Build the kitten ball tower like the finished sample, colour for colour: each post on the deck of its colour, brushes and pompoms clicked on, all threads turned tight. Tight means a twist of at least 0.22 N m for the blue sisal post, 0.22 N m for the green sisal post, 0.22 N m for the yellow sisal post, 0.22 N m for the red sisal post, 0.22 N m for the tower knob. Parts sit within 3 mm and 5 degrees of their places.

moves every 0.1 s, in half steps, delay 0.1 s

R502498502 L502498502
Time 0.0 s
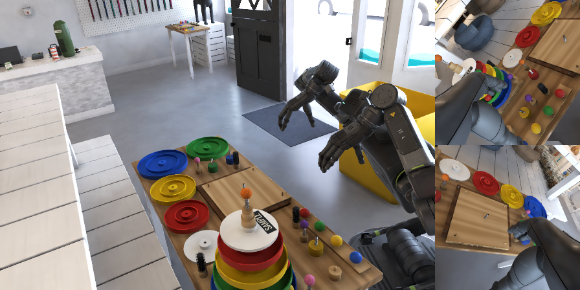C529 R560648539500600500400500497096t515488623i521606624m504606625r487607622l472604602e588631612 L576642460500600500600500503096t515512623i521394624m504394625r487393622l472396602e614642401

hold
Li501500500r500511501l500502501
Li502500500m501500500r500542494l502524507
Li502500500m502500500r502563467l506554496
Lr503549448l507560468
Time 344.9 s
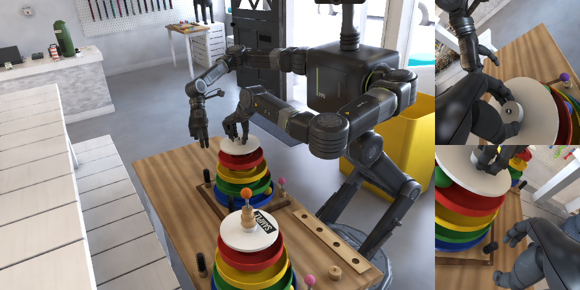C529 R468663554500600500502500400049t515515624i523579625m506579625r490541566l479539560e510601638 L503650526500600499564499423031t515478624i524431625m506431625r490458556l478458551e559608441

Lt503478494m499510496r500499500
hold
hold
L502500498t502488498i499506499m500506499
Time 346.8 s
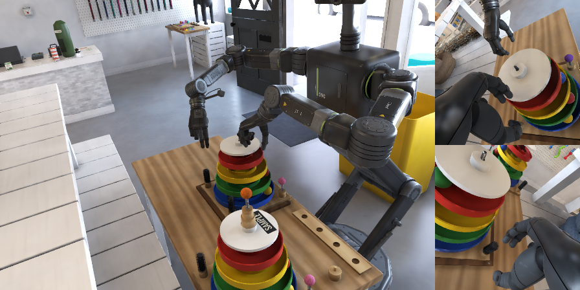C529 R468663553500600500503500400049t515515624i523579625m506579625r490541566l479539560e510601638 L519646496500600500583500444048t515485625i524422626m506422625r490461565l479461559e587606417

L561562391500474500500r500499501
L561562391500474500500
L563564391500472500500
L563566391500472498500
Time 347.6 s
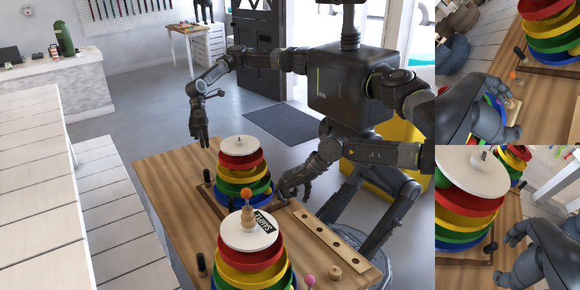C529 R468663553500600500502500400049t515515624i523579625m506579625r490541566l479539560e510601638 L543673452500600500598500479047t515484625i524422626m506422625r490460566l479461560e637610409

L560568394500472500500
L560570394500472500500
L557570398500474500500
L550566407500476500500
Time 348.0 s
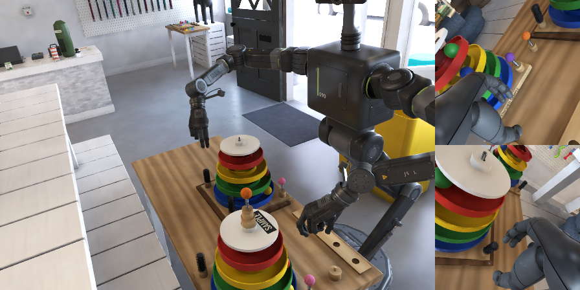C529 R468663553500600500502500400049t515515624i523579625m506579625r490541566l479539560e510601638 L555687431500600500600500498047t515484625i524422626m506422625r490460566l479461560e650606412

L538554432498482500500
L523538459498488500500
L509520484
hold
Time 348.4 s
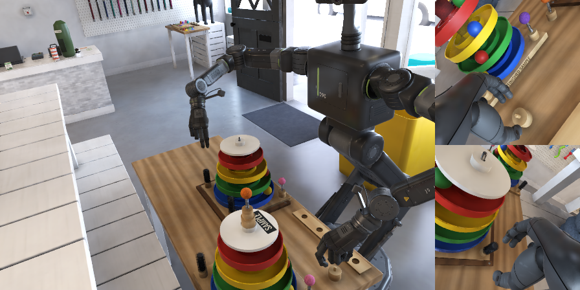C529 R468663553500600500502500400049t515515624i523579625m506579625r490541566l479539560e510601638 L562697418500600500600500510047t515484625i524422626m506422625r490460566l479461560e651606412

hold
hold
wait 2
L498498502
hold
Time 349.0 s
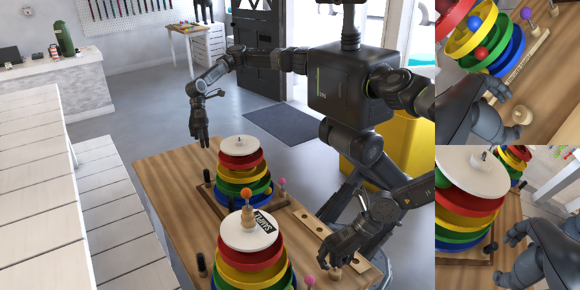C529 R468663553500600500502500400049t515515624i523579625m506579625r490541566l479539560e510601638 L562698418500600500600500510047t515484625i524422626m506422625r490460566l479461560e651606412

L498498502
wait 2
L500498500
L500508500
L500528500
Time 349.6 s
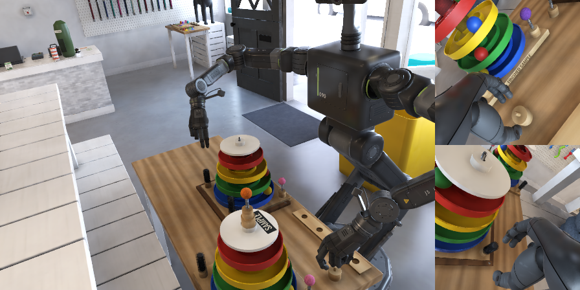C529 R468663553500600500502500400049t515515624i523579625m506579625r490541566l479539560e510601638 L562698418500600500600500510047t515484625i524422626m506422625r490460566l479461560e651607412

L500542500
L500548500
L500538500
L500518502500500500500
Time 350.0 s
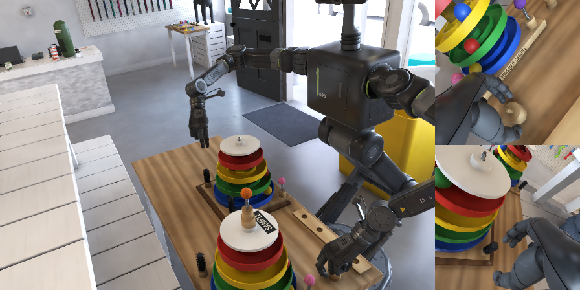C529 R468663553500600500502500400049t515515624i523579625m506579625r490541566l479539560e510601638 L562707418500600500600500510047t515484625i524422626m506422625r490460566l479461560e648610412

hold
hold
L500496500500498500500t500497500i500503500m500503500
L500498500500496500500t500495500i500505500m500505500
L500498500500496500500t500495500i500505500m500505500
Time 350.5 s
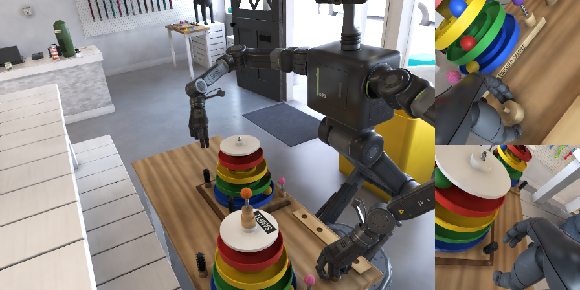C529 R468663553500600500502500400049t515515624i523579625m506579625r490541566l479539560e510601638 L562708418500600500599500511042t515482625i524425626m506425625r490460566l479461560e647611412

L500498502500496500500t500495500i500506500m500505500
L500498500500496500500t500495500i500506500m500505500
L500498500500494500500t500496500i500506500m500505500
L500498500t500498500i500501500m500505500
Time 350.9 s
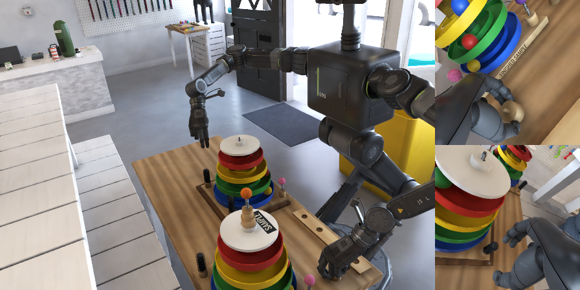C529 R468663553500600500502500400049t515515624i523579625m506579625r490541566l479539560e510601638 L562708418500600500599500514032t515477625i524431626m506430625r490460566l479461560e647612412

Li500502500m500501500
Lt501487497i499507498m500504498r500500499l500500499
Lt502477493i498512497m500509496r500500497l500500497
Ll501500497
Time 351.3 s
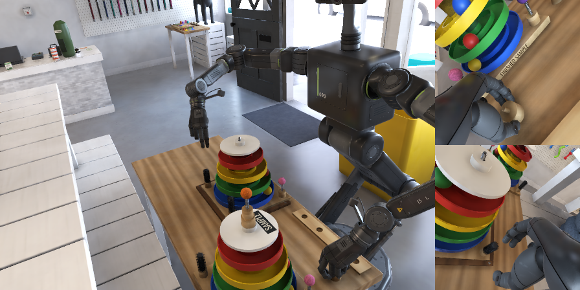C529 R468663553500600500502500400049t515515624i523579625m506579625r490541566l479539560e510601638 L562708418500600500599500515028t515475624i524432626m506432625r490460565l479461558e647612412

Li498512497m500509497r500500497
L500496500t502481495r500500497l501499498
L499482504l501500498
L494464511r500500497l500500498
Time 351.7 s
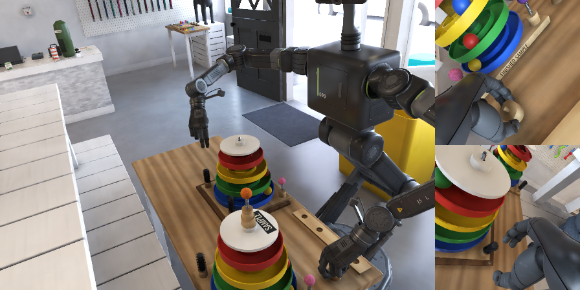C529 R468663553500600500502500400049t515515624i523579625m506579625r490541566l479539560e510601638 L562707418500600500599500515027t515474624i524432626m506433625r490460561l479460555e648611412

L479442538500498500500
L462430568r500499497l500500498e487490494
L447422591500498500500t502479494i498513496m500510496l500499498
L443422598500496500500t503476493i498514496m500511496r500499498l500499498
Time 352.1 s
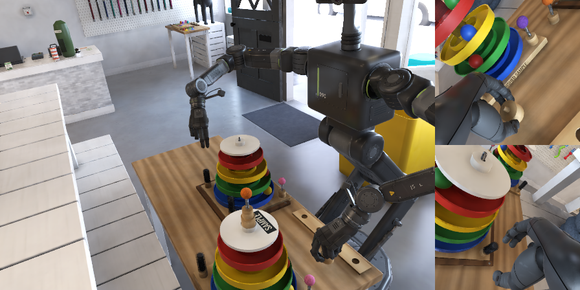C529 R468662553500600500502500400049t515515624i523579625m506579625r490541566l479539560e510601638 L555694430500600500599500516027t515475624i524432626m506433625r490459558l479460553e645609411

L443426600t503473491i498515495m500512495r500499498
L443426600500496500500t503472491i498516495m500513495l500499499
L445428600500496500500r499499499l500499499
L443426602500496500500r499499499
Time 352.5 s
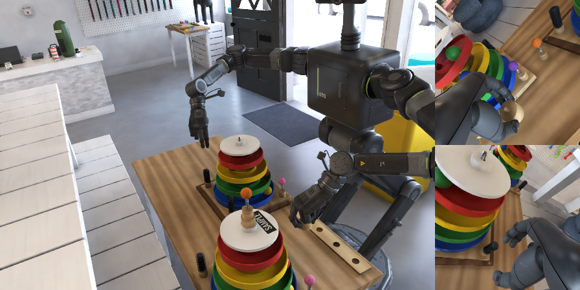C529 R468663553500600500502500400049t515515624i523579625m506579625r490541566l479539560e510601638 L543679450500600500598500519027t514474624i524433625m507433625r490458556l478459551e631615409

L441426602500496500500e371520507
L441426602e359512518
L443428600500496498500e351504531
L443430602500496498500e351502543
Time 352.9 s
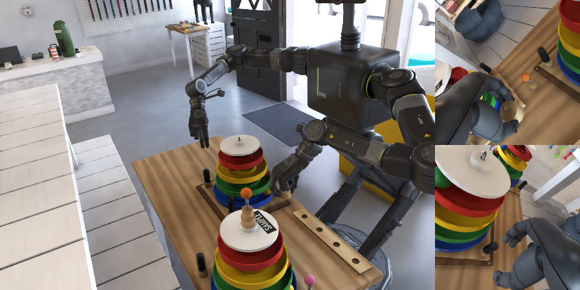C529 R468663553500600500502500400049t515515624i523579625m506579625r490541566l479539560e510601638 L531664471500600500598500522027t514474624i524433625m507433625r490458556l478458551e603618412

L443428602500496500500e354488557
L444430604500496500500t504475492i498514496m499511496r500499500e360478570
L444430604t504480494i498511497m499509497e370472581
L442430604500496502500e380464591
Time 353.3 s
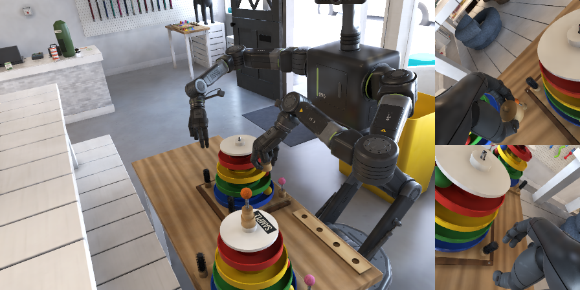C529 R468663553500600500502500400049t515515624i523579625m506579625r490541566l479539560e510601638 L519650492501600500597499524027t515474624i524433626m506433625r490457556l478458551e575615426

L444434604500496502500
L444436604e407444600
L444446604500498500500e424412595
L447458597500496502500t503479494i498513496e440416592
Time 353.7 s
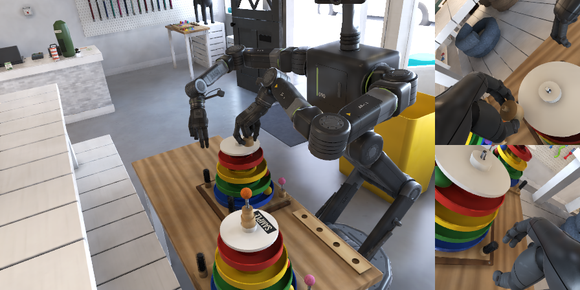C529 R468663554500600500502500400049t515515624i523579625m506579625r490541566l479539560e510601638 L507638513501600500596499526027t516474624i524432626m506433625r490457556l478458551e555603445

L464486568t503476493i498514496m500510497e462460568
L482514536t503474491i498516495m500512495e481502538
L496518509t503472491
Lt502480494i499513496m500509497
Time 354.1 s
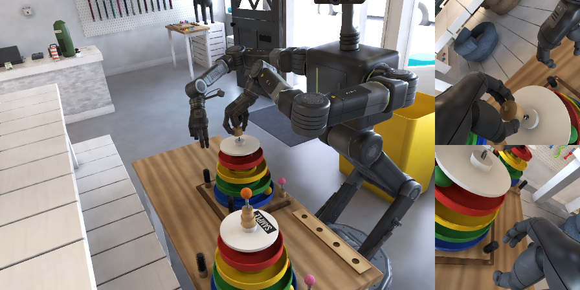C529 R468663554500600500502500400049t515515624i523579625m506579625r490541566l479539560e510601638 L501638523500600500596500528027t516474624i524432625m506433625r490457556l478458551e550598455

Lt502481495i498512497m500508498
Li498512497
Lm500508497
hold
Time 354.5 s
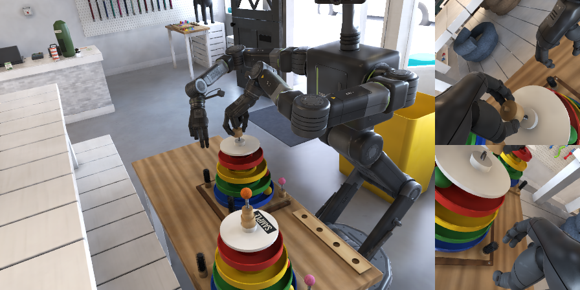C529 R468663554500600500502500400049t515515624i523579625m506579625r490541566l479539560e510601638 L502638523500600500596500528027t515475624i524432626m506433625r490457556l478458551e550599455

L504498497
L505498495
hold
hold
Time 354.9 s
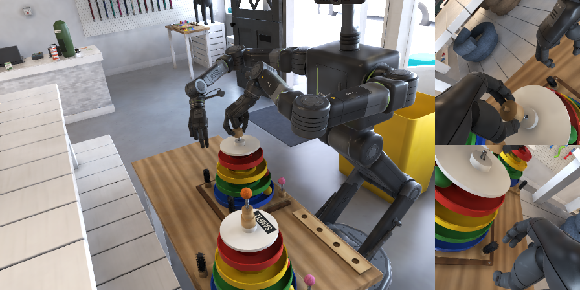C529 R468663554500600500502500400049t515515624i523579625m506579625r490541566l479539560e510601638 L502638523500600500596500528027t515475624i524432626m506433625r490457556l478458551e550599454

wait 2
L505500503
L507500507
L508502511
L508502511
